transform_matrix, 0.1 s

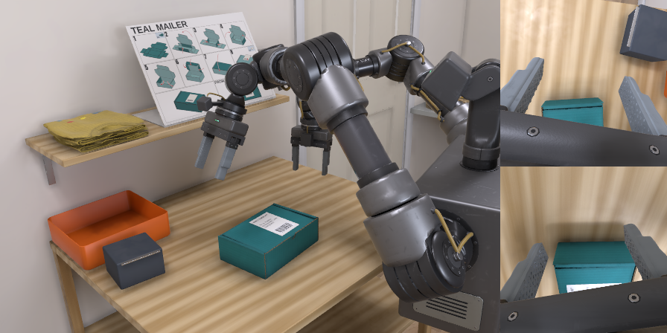R 541 -224 161, 1 10 -100, -99 -10 -2, 80. L 568 185 305, 16 44 -88, 94 -34 0, 80. Camera -114 964 714, 55 -75 -37, -82 -57 -6
right matrix: 0.106 -0.994 0.013 0.541 -0.990 -0.104 0.097 -0.224 -0.095 -0.023 -0.995 0.161; gripper: 0.080
left matrix: 0.301 0.940 0.161 0.568 0.832 -0.342 0.438 0.185 0.467 0.002 -0.884 0.305; gripper: 0.080

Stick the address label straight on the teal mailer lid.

right matrix: 0.199 -0.979 0.048 0.555 -0.968 -0.204 -0.142 -0.289 0.149 -0.018 -0.989 0.158
left matrix: 0.301 0.940 0.161 0.569 0.832 -0.341 0.437 0.185 0.466 0.002 -0.885 0.304
